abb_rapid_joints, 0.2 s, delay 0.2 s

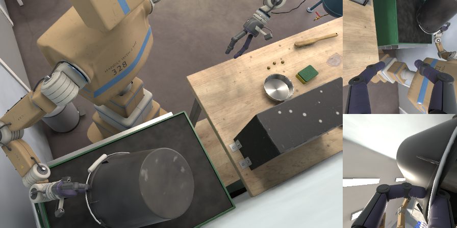R joints 131 137 -143 106 24 61 -101, 292 -480 224, 69 47 56, 47 29 -83, 0, tips 0 31 105, 0 40 148. L joints 132 36 -142 71 -14 81 -124, 447 224 237, -17 -73 -66, -39 -57 73, 60, tips 0 39 146, 0 -38 146. Torso joints 534. Camera 532 -463 1089, -16 36 -92, 85 53 5
T_ROB_R: MoveAbsJ [131.4,136.9,-143.5,106.4,24.0,61.4,-101.2], vmax, fine, tool0;
T_ROB_R: g_MoveTo 0.0;
T_ROB_R: Set_thumb [0.0,30.9,105.3];
T_ROB_R: Set_index [0.0,40.3,148.1];
T_ROB_L: MoveAbsJ [132.0,36.3,-141.9,71.0,-14.1,81.3,-123.8], vmax, fine, tool0;
T_ROB_L: g_MoveTo 60.3;
T_ROB_L: Set_thumb [0.0,38.5,146.4];
T_ROB_L: Set_index [0.0,-38.4,146.4];
Set_torso [533.8];

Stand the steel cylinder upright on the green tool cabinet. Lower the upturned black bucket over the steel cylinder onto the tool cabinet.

T_ROB_R: MoveAbsJ [130.7,137.3,-144.2,103.7,24.1,64.4,-101.3], vmax, fine, tool0;
T_ROB_R: Set_thumb [0.0,36.0,96.5];
T_ROB_R: Set_index [0.0,16.3,145.0];
T_ROB_L: MoveAbsJ [131.8,36.2,-141.9,70.7,-14.1,81.4,-123.8], vmax, fine, tool0;
T_ROB_L: g_MoveTo 60.4;
T_ROB_L: Set_thumb [0.0,38.4,146.3];
T_ROB_L: Set_index [0.0,-38.8,147.0];
